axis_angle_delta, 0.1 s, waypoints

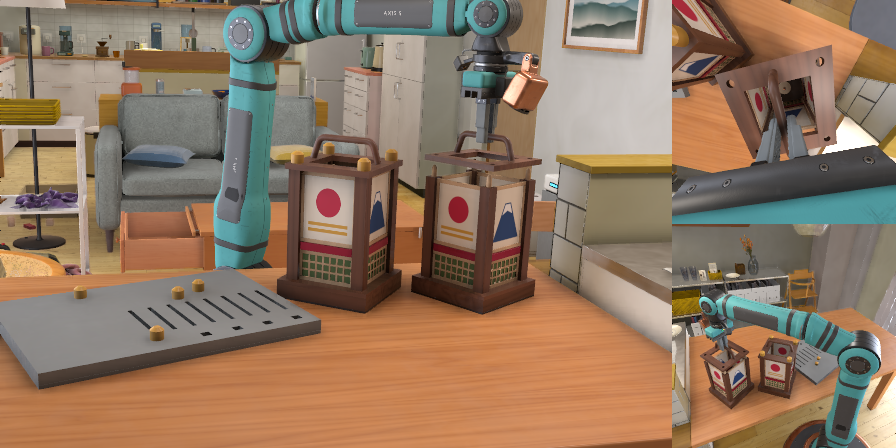R 564 292 314, 1 -1 -100, -30 95 -1, 11. Camera 1846 -696 519, -86 45 -24, 46 89 3

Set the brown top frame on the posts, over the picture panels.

position: 0.0 0.0 -0.2; rotation: 0.59 -0.42 0.69 0.1; gripper: 0.0
